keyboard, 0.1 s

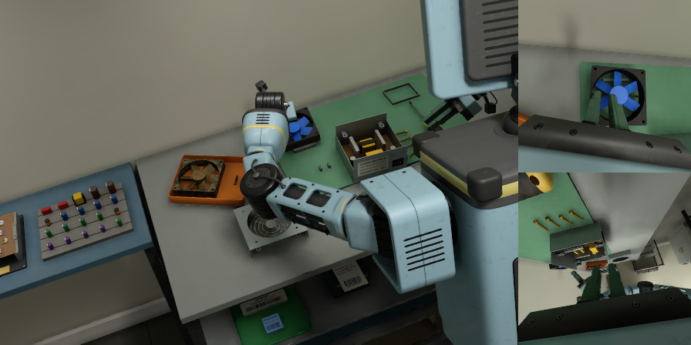R 314 1080 1179, -78 60 -19, 24 0 -97, 15. L -87 1153 1314, 5 82 57, 99 -11 8, 15. Base. Camera 1235, -9 71 69, 99 13 0

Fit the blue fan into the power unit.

L> a7 f3 w3 i1 q2 l1
